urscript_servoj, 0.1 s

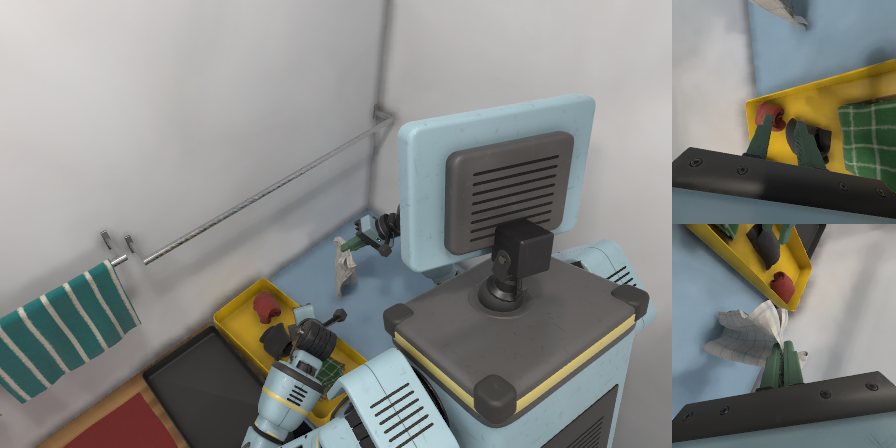R joints 53 -3 -20 110 33 -95 63, 531 3 232, 43 62 -66, 22 64 74, 3. L joints 36 44 -38 136 15 -77 -44, 451 193 127, 71 -16 -68, -67 14 -73, 30. Torso joints 456. Base. Camera -122 456 1099, 60 -39 -70, -52 -85 2
servoj([0.9270, -0.0532, -0.3485, 1.9174, 0.5752, -1.6598, 1.1020]) # right
rq_move(249) # right
servoj([0.6316, 0.7725, -0.6664, 2.3784, 0.2566, -1.3525, -0.7765]) # left
rq_move(186) # left
set_torso([0.456])
set_base([0.000, 0.000, 0.0000])

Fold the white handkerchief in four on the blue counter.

servoj([0.9657, -0.0581, -0.3197, 1.8746, 0.6479, -1.7037, 1.0832]) # right
rq_move(247) # right
set_base([0.000, 0.000, 0.0002])
